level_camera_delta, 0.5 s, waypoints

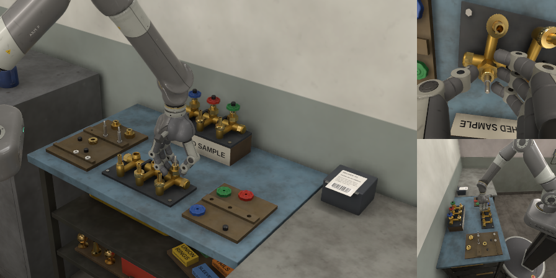R -78 847 1388, 0 100 0, -87 0 49, 27, tips 0 -24 174, 30 20 176, 0 26 178, -30 20 176. Base. Camera 917, 1 48 88, 100 -2 0

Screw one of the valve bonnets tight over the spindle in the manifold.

R498499498500617500484t500516495i500493499m500484496r500493499 B500500500
